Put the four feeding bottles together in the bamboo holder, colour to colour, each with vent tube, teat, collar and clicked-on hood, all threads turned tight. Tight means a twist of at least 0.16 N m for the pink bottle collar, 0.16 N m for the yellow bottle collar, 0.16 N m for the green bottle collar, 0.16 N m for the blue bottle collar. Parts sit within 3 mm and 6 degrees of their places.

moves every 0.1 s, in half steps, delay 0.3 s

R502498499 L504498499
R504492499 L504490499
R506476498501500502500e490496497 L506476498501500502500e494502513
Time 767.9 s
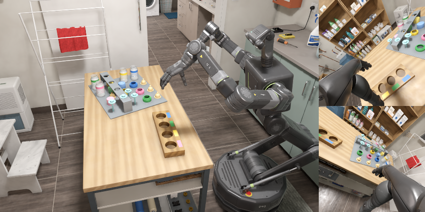C534 R553678655500600500400500493096t515488623i521606624m504606625r487607622l472604602e610667718 L514663542500600500600500508096t515512623i521394624m504394625r487393622l472396602e584654492

R508458497e489484493 L508456497e492496520
R506444498e490470491 L508444497e495482525
R504438499e490464489 L506438500e498470529
R502440499500500500500e490462489 L502442499e500468528
R501450497e495464491 L499452498e500468523
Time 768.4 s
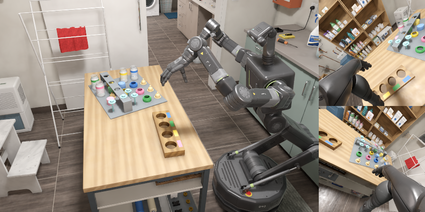C534 R554672655499600500400499492096t515488623i521606624m504606625r487607622l472604602e609666717 L515657542499600500600501508096t515512623i521394624m504394625r487393622l472396602e583654494

R499458498e498468494 L499460496e503472518
R500458496e498466494 L499460498e503472518
R501460497e500468494 L501460497e503472518
R501462497e500468494 L502464499e501476519
R499470498e503472497 L499472498e500482517
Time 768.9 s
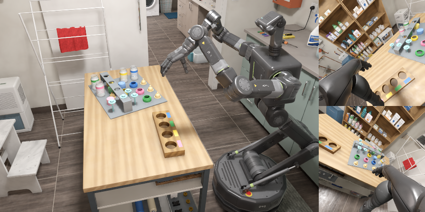C534 R554659655499600500400499492096t515488623i521606624m504606625r487607622l472604602e607657715 L515644542500600500600500508096t515512623i521394624m504394625r487393622l472396602e583646500

R499484498499500498500e499486496 L497488499499500498500e496496518
R499496498 Le495508515
L500502496
hold
hold
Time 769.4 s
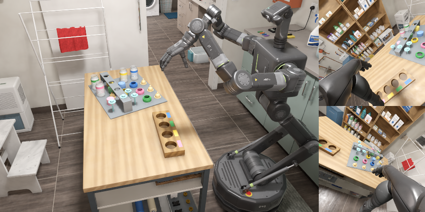C534 R553653655500600500400500492096t515488623i521606624m504606625r487607622l472604602e607650714 L515638542500600500600500508096t515512623i521394624m504394625r487393622l472396602e583641505

hold
B501499502
B506493511
B514484525
B523475539
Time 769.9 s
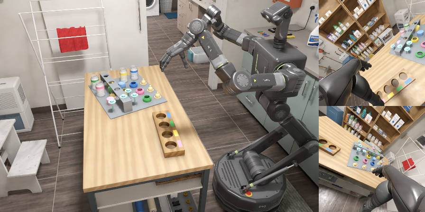C534 R553653655500600500400500492096t515488623i521606624m504606625r487607622l472604602e607650714 L515638542500600500600500508096t515512623i521394624m504394625r487393622l472396602e582642505

B531468551
B538461562
B542457570
B544456573
B546455575
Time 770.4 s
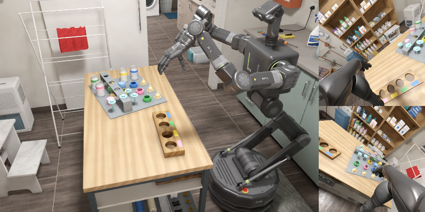C534 R534653651500600500402500479096t515488623i521606624m504606625r487607622l472604602e584650716 L511638534500600500598500521096t515512623i521394624m504394625r487393622l472396602e582642506

B544456573
B540460567
B535464559
L508496499 B528471547
R510494498501500502500 B520479534
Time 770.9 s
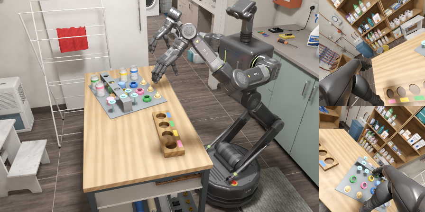C534 R494653635501600500411500454096t515488623i521606624m504606625r487607622l472604602e527650711 L503638516501600500589499546096t515512623i521394624m504394625r487393622l472396602e581642508

B512488520
hold
hold
hold
hold
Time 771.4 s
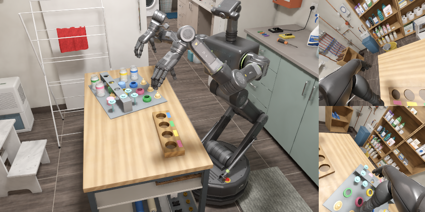C534 R477653622500600500418500442096t515488623i521606624m504606625r487607622l472604602e494650700 L502638505500600500582500558096t515512623i521394624m504394625r487393622l472396602e580642508

hold
hold
hold
hold
hold
